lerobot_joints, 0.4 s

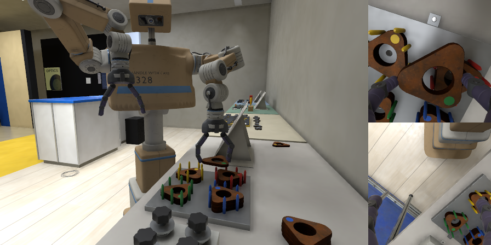R joints 127 27 -107 134 -67 24 107, 276 -187 268, 0 0 -100, 0 100 0, 126, tips 0 -74 146, 0 74 147. L joints 91 -1 -113 64 -70 11 44, 441 100 97, 0 0 -100, 37 93 0, 85, tips 0 51 146, 0 -50 147. Torso joints 616. Base. Camera 1055 -286 352, -90 39 -17, 40 92 0
{"right_j1.pos": 127.5, "right_j2.pos": 26.5, "right_j3.pos": -107.0, "right_j4.pos": 133.9, "right_j5.pos": -67.1, "right_j6.pos": 24.0, "right_j7.pos": 107.3, "right_grip.pos": 100, "right_thumb_x.pos": 0.0, "right_thumb_y.pos": -74.4, "right_thumb_z.pos": 146.1, "right_index_x.pos": 0.0, "right_index_y.pos": 73.7, "right_index_z.pos": 146.7, "left_j1.pos": 91.4, "left_j2.pos": -0.7, "left_j3.pos": -112.6, "left_j4.pos": 63.9, "left_j5.pos": -69.7, "left_j6.pos": 10.7, "left_j7.pos": 44.4, "left_grip.pos": 67, "left_thumb_x.pos": 0.0, "left_thumb_y.pos": 51.4, "left_thumb_z.pos": 146.5, "left_index_x.pos": 0.0, "left_index_y.pos": -50.0, "left_index_z.pos": 146.6, "t1.pos": 616.1, "forward.pos": 0.0, "left.pos": 0.0, "turn_left.pos": 0.0}

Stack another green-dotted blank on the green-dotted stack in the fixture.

{"right_j1.pos": 127.4, "right_j2.pos": 26.6, "right_j3.pos": -107.1, "right_j4.pos": 133.8, "right_j5.pos": -67.1, "right_j6.pos": 23.9, "right_j7.pos": 107.0, "right_grip.pos": 100, "right_thumb_x.pos": 0.0, "right_thumb_y.pos": -74.4, "right_thumb_z.pos": 146.1, "right_index_x.pos": 0.0, "right_index_y.pos": 73.6, "right_index_z.pos": 146.8, "left_j1.pos": 91.5, "left_j2.pos": -1.0, "left_j3.pos": -112.8, "left_j4.pos": 63.1, "left_j5.pos": -69.7, "left_j6.pos": 11.1, "left_j7.pos": 44.1, "left_grip.pos": 55, "left_thumb_x.pos": 0.0, "left_thumb_y.pos": 30.2, "left_thumb_z.pos": 145.1, "left_index_x.pos": 0.0, "left_index_y.pos": -20.4, "left_index_z.pos": 143.5, "t1.pos": 616.2, "forward.pos": 3.3, "left.pos": -3.5, "turn_left.pos": -1.2}
